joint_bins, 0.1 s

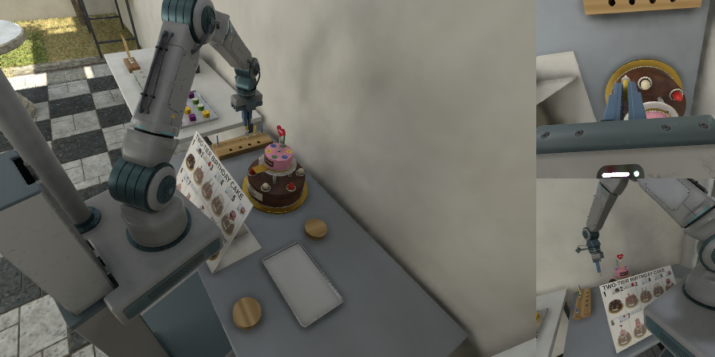R joints -24 38 -3 95 3 46 -54, 571 203 257, 1 1 -100, 96 -29 1, 6. Torso joints 608. Base. Camera -86 -489 882, 54 46 -70, 69 -72 6

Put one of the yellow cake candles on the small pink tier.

137 120 128 136 127 128 118 13 128 128 128 128
